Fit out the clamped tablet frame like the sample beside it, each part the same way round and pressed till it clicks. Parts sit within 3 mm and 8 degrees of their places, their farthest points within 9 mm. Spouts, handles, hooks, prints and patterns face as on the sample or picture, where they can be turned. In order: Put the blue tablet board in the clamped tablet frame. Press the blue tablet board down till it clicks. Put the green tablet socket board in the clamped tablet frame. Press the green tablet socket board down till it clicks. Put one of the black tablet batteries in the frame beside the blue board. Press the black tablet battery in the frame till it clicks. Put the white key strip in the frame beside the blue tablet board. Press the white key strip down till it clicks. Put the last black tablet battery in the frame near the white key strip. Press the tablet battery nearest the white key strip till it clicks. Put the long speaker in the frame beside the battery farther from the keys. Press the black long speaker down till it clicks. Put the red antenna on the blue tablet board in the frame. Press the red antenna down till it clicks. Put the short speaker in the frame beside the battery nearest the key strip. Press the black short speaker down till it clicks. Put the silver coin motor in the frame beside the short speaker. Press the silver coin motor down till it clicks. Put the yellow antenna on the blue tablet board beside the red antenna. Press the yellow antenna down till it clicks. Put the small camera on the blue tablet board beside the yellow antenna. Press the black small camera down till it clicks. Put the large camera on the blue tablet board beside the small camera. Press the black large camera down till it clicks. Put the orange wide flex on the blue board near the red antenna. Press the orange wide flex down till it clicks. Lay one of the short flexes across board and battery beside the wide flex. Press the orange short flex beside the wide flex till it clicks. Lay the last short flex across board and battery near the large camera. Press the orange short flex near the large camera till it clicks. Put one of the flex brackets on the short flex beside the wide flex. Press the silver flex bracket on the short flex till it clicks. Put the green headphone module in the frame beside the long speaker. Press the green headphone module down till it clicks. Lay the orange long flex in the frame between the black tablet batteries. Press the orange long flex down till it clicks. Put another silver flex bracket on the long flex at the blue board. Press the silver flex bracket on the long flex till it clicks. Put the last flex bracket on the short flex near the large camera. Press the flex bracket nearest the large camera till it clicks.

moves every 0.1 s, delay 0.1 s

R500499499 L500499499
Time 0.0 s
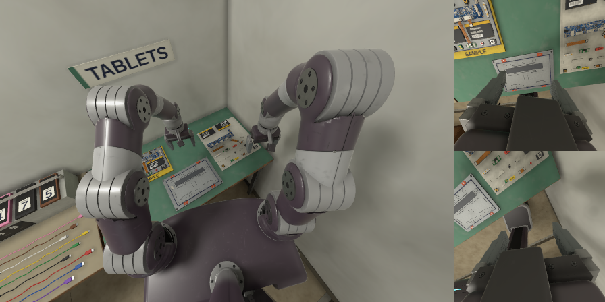C559 R530646345500600499598501521094e533537300 L442667360500600499598500520094e442559312

B500499503
B500496511
B501492523
B502489535
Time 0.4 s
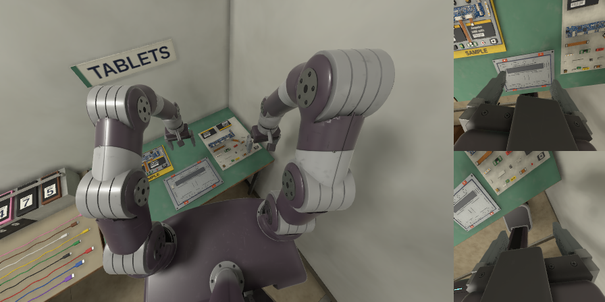C559 R531646345500600499598501521094e534537300 L442667361500600499598500520094e443559313

B503485545
B503482554
B504479563
B504477570
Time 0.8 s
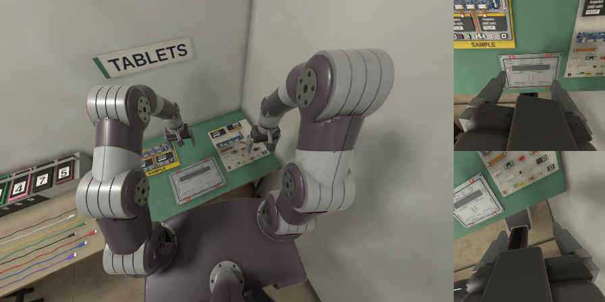C559 R530646345500600499598501521094e533537299 L442667361500600499598500520094e443559313

B504475574
B505474578
B505474580
B505473581
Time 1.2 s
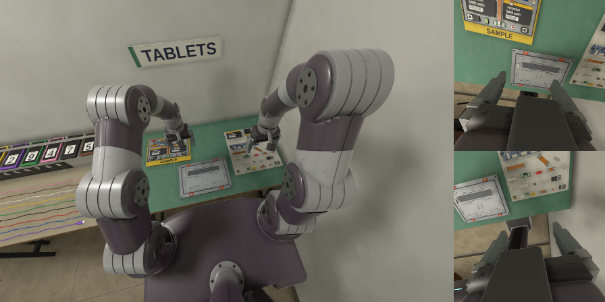C558 R530646345500600499598501521094e533537299 L442667361500600499598500520094e443559314

B505474579
B505475576
B505477570
B504479563
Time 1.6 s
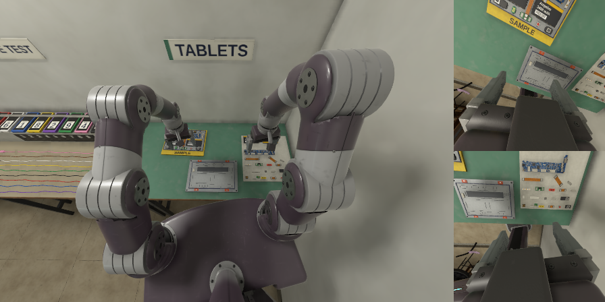C559 R530646345500600499598501521094e533537299 L441667361500600499598500520094e442559313

B503482555
B502485546
B502488536
R499499498 B501492524
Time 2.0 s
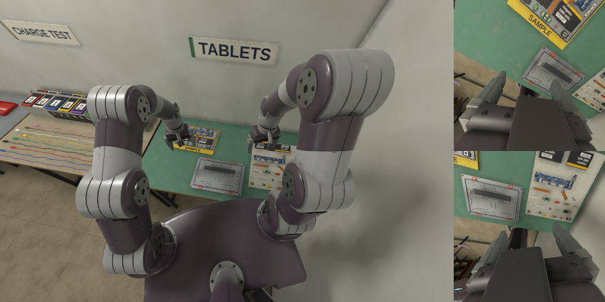C559 R530646345500600499598501521094e533537299 L441667360500600499598500521094e442559313

B501496513
hold
hold
hold
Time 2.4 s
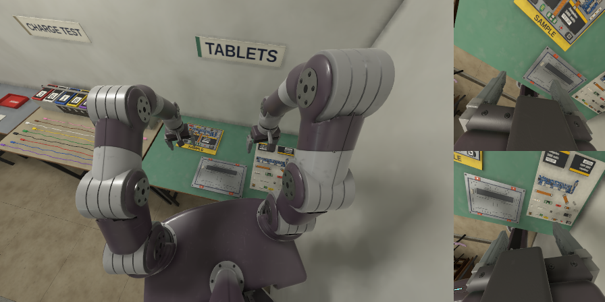C559 R530646344500600499598501521094e533537300 L442667360500600499598501520094e442559312

hold
hold
R502500500500503500500 L497499500500499500500
R503501501500506500500 L493499501500497500500
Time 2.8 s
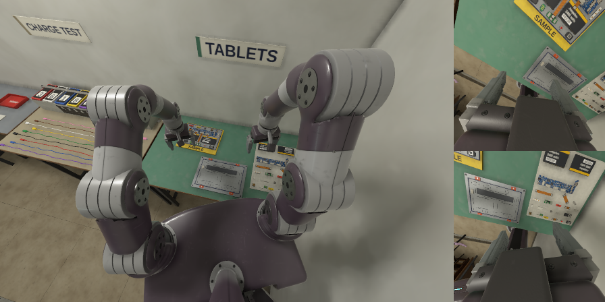C559 R530646345500600499598501520094e533537300 L442667361500600499598501521094e442559312

R505502502500509500500 L490499501500496500500
R507504504500512500500 L490498501500496500500
R510506505500516501500 L491498501500497500500
R512507506501520501500 L491497502501496500500
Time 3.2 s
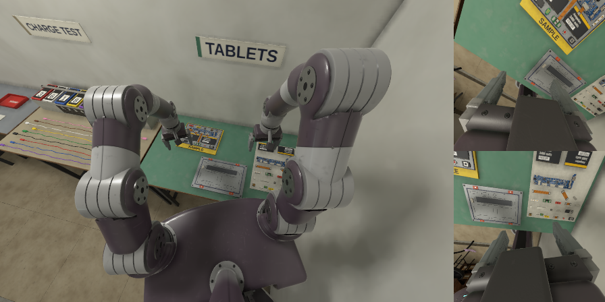C559 R533648346499600499600501505094e534537302 L438667361500600499597500526094e440559313

R515509508501525500500 L487497503501494500500
R517510509500529500500 L482496504500493500500
R518511510500531501500 L479497504500492500500
R518511511500532501500 L479497504500492500500
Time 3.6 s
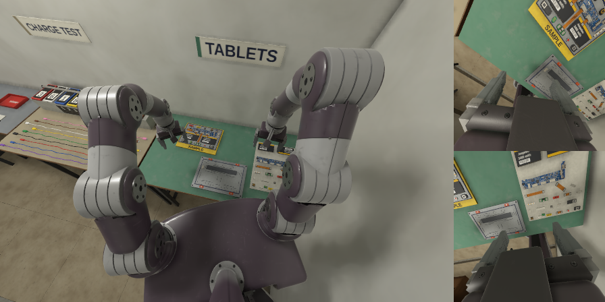C559 R540652350498600499594502467094e537540308 L431666363500600499594500534094e437560313

R519511511500532501500 L479497504500492500500
R519511510500532501500 L479497504500492500500
R519511510500532501500 L479496504501492501500
R519511511499532501500 L479496504501492501500
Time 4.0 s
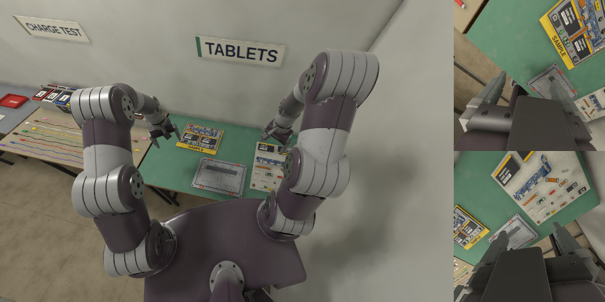C559 R548657355496600500568503427094e542544314 L423665365501600499589500545094e432561314

R519511511499532501500 L480497504500492500500
R518512510499532500500 L479497504500491500500
R518511510499531500500 L479497505501492500500
R518510510499530501500 L480497504500492500500
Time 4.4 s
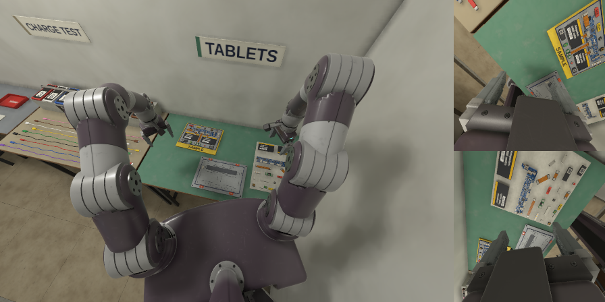C559 R556662360494600500527501404094e547549320 L414664367500600500583500556094e428562314

R515509508500526501500 L484497503500494500500
R513508507500522500500 L488497501500496501500
R510506505500518500500 L491498501501496501500
R508505503500514500500 L492498501501496500500
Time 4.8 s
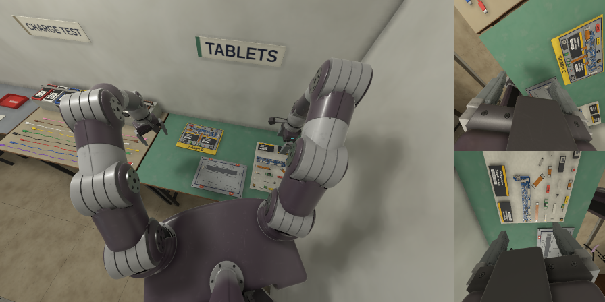C559 R562666364493600501491500400094e552554324 L408663369500600500578500563094e424564315

R506503503500510500500 L491498501500497500500
R504501502500507500500 L491498501500497500500
R502500500500504500500
L498500499
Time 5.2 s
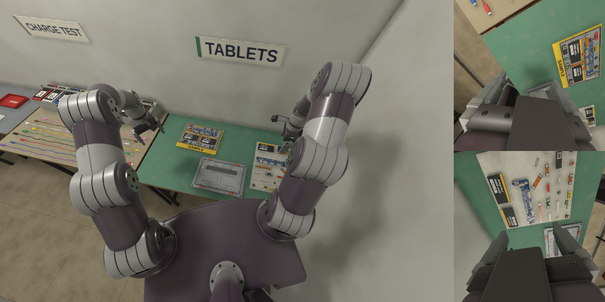C559 R564668366493600501477499403094e554556326 L404663370500600500575500566094e422565315

hold
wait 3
R499498499
L500498498
R499498498
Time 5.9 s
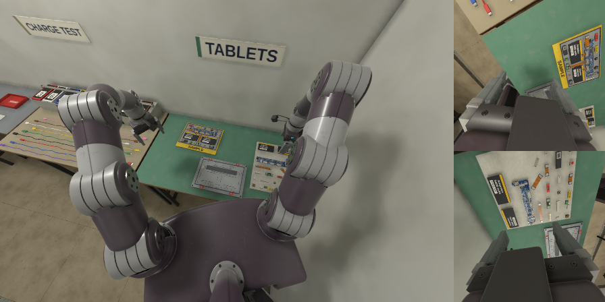C559 R564668366493600501476499403094e554556326 L404663370500600500575500566094e422565315

hold
hold
R500499499
R500501499 L499501499
R500505499e501506502 L499505499e499507501
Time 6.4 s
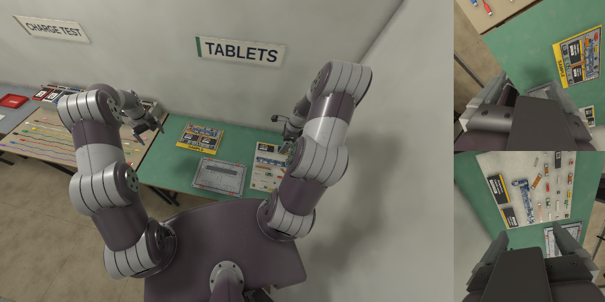C559 R564667366493600501476499403094e554555326 L404662370500600500575500566094e422565315

R500511499e500512501 L500511499e500513501
R500517499e500518501 L500517499e500518501
R500522499e501522503 L500522498e499522502
R499522499e501522503 L500522498e499522502
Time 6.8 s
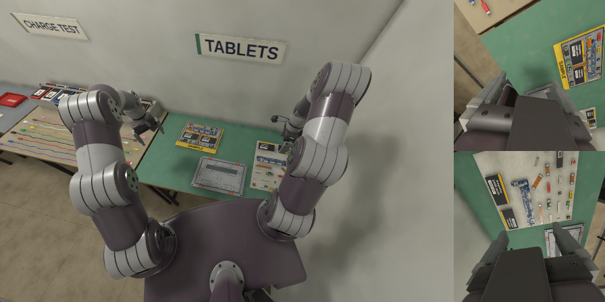C559 R564668366493600501476499403094e554556326 L404663370500600500575500566094e422565315

R499520499e500521502 L500520499e499521501
R500517499e500519500 L500517499e500520501
R500518498e500520500 L499518499e500520501
R500517499e500519500 L499518499e500520501
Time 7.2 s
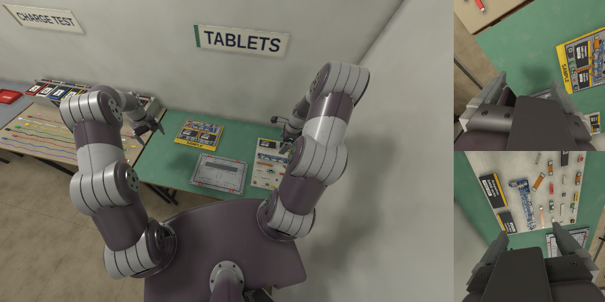C559 R564670366493600501476499403094e554557327 L404664370500600500575500566094e422566315

R500517499e500519501 L500518499e500520501
R500517499e500519501 L500516499e500519500
R500518499e500520501 L500518499e500520501
R500518499e500520501 L500518498e500520501
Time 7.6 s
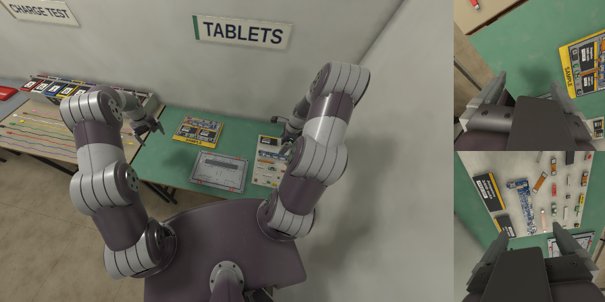C559 R564669366493600501476499403094e554556327 L404664370500600500575500566094e422566316

R499517499e500519500 L500518498e500519501
R499517499e500519500 L500517499e500519501
R500517499e500519501 L500518499e500520501
R500517499e500519501 L500517499e500520501
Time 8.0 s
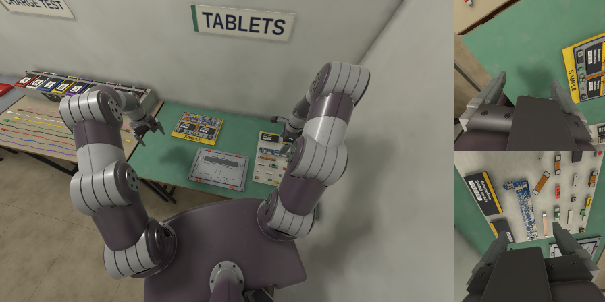C559 R564669366493600501476499403094e554557327 L404664370500600500575500566094e422566316

R500517499e500519500 L499516499e500519500
R500519499e500520501 L499518499e499520501
R500517499e500519501 L500518499e500520501
R500512499e499516498 L500513499e500517500
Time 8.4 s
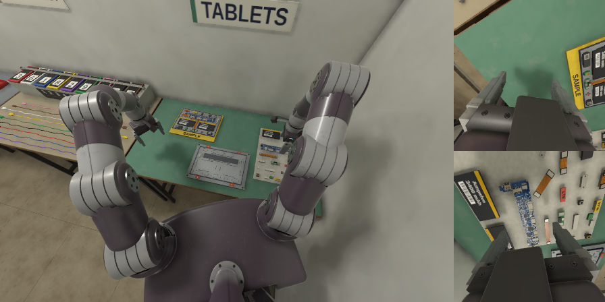C559 R564669366493600501476499403094e554557327 L404664370500600500575500566094e422566316

R500506499e499511497 L500506499e500511499
hold
hold
R499500499
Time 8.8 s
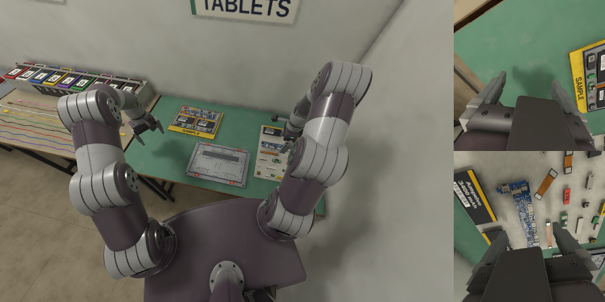C559 R564667366493600501476499403094e554555326 L404662370500600500575500566094e422565315

hold
R500500499500500500460
R499505499500500501460
R497514500500500501460
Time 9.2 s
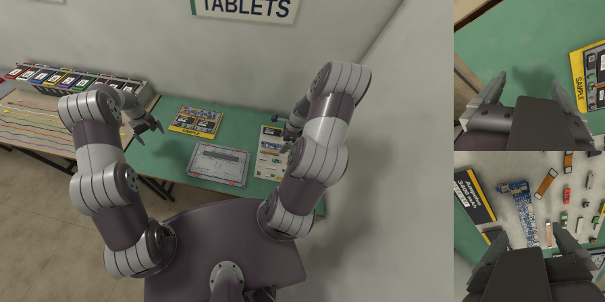C559 R564668366493600501476499403094e554556326 L404663370500600500575500566094e422565315

R497514501500500500488 L500500499
R499507500500500500500
R500501499
hold
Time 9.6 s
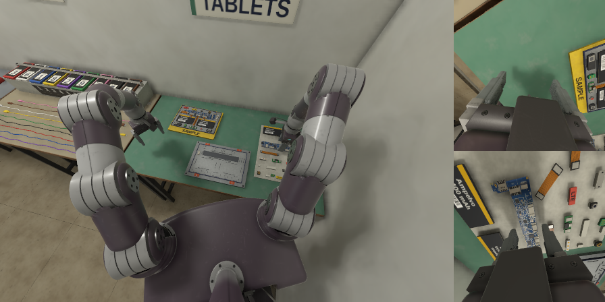C559 R563673366492600501476499403052e554559328 L404663370500600500575500566094e422565315

hold
hold
R499504500
R499508500
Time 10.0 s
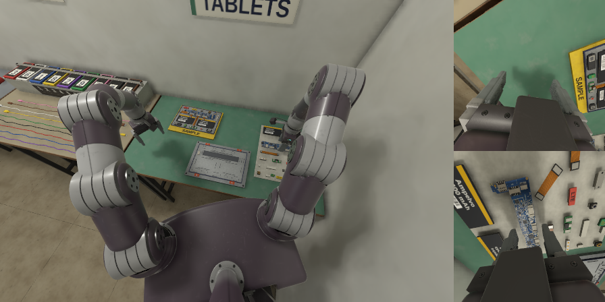C559 R564673366492600501476499403052e554559329 L404663370500600500575500566094e422565315

R500508499
R500505499
R500504499
R500503499500500500478
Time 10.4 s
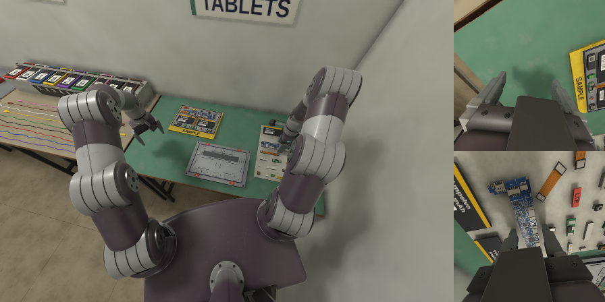C559 R563676366492600501476499403052e555561330 L404663370500600500575500566094e422565315

R500502499
hold
hold
R499499499
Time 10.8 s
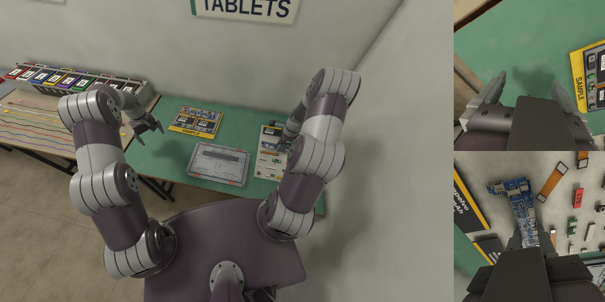C559 R564677366492600501476499403035e555562331 L404663370500600500575500566094e422565315

R500495499500500500492
R499491499
R494486498
R487484497
R476484496
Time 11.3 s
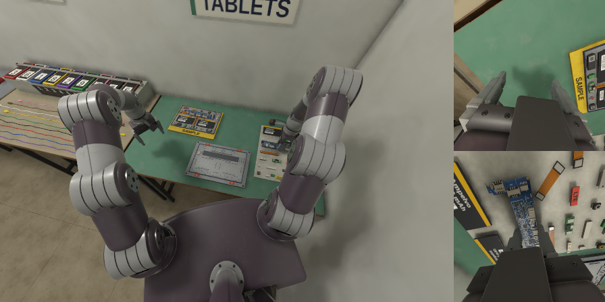C559 R562674366492600501476499403035e554560329 L404663370500600500575500566094e422565315

R464487493500500500500
R451491491
R442495489
R437498488
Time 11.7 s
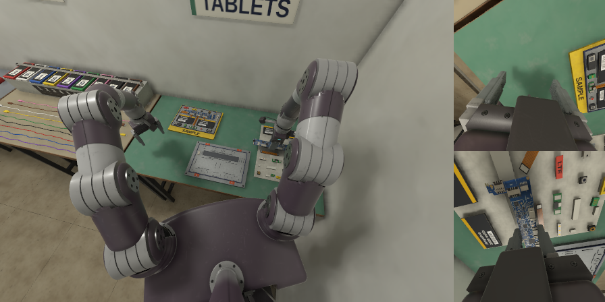C559 R548669364493600501476499403035e545554326 L404663370500600500575500566094e422565315

R436499488
R435499488
R435499487
R436499487
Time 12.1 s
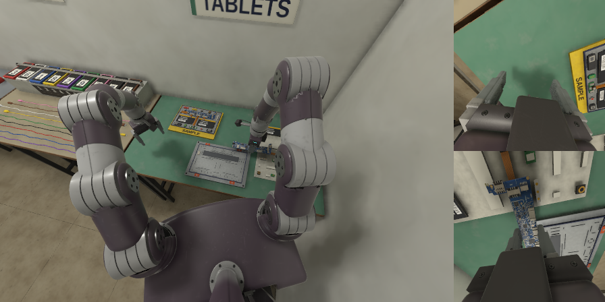C559 R522668359494600501476499403035e529552324 L404663370500600500575500566094e422565315

R439500488
R446503490
R456506492
R470508494
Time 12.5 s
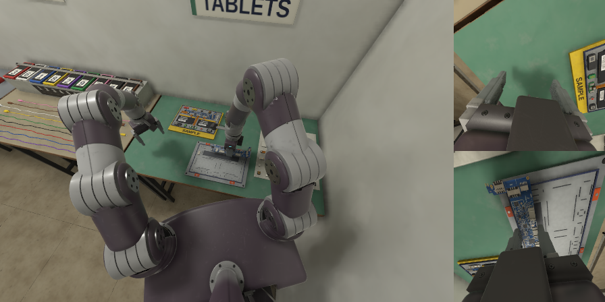C559 R497669355494600500476499403035e515553321 L404663370500600500575500566094e423565315

R482509496
R492508498
R498506499
hold
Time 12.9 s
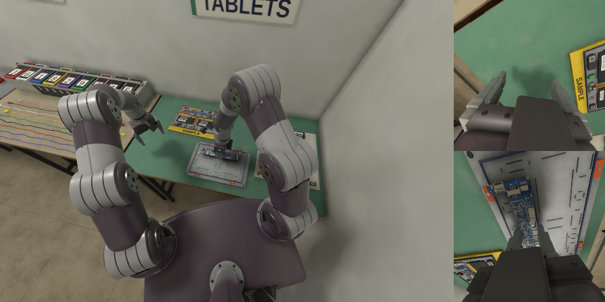C559 R488673353493600500476499403035e509556322 L404663370500600500575500566094e423565315

hold
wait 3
R501500500
hold
hold
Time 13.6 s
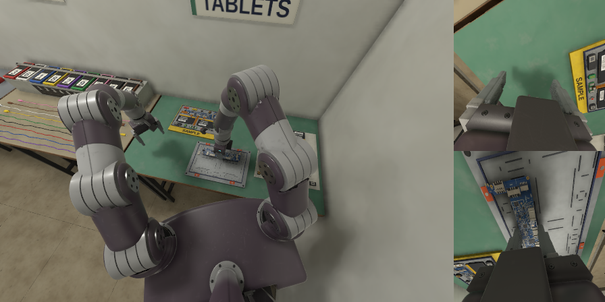C559 R488674353493600500476499403035e508557323 L404663370500600500575500566094e422565315

R501499499
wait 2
R501501498
R500503498
R500503498
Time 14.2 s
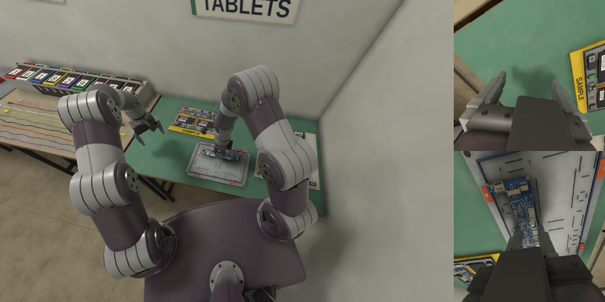C559 R488674353493600500476499403035e508557323 L404663370500600500575500566094e422565315

R500502499500500500510
R501501499500500500505
hold
hold
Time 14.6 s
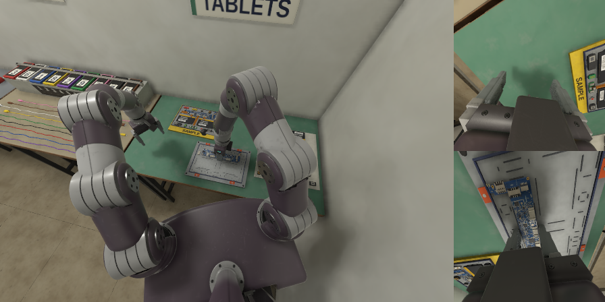C559 R488675353493600500476499403040e508558323 L404663370500600500575500566094e422565315

hold
R500495499
R500492500500500499500
R500494502499500496500
R501497505499500494500
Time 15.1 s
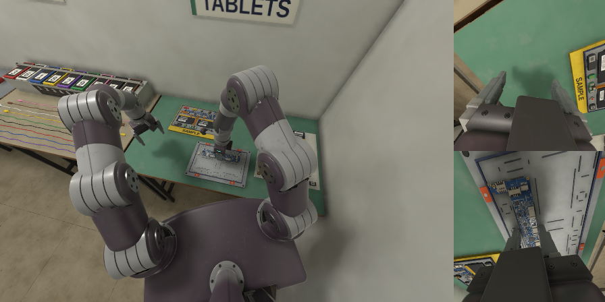C559 R488674353494600500476499403040e508557322 L404663370500600500575500566094e422565315

R501499504499500495500
hold
hold
R501499499500500500460
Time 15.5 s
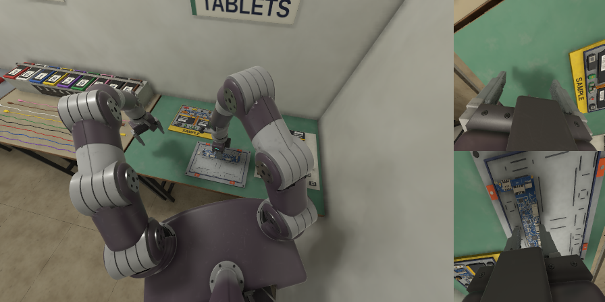C559 R488673355500600499476499403040e506558323 L404663370500600500575500566094e423565315

hold
hold
hold
R501500499
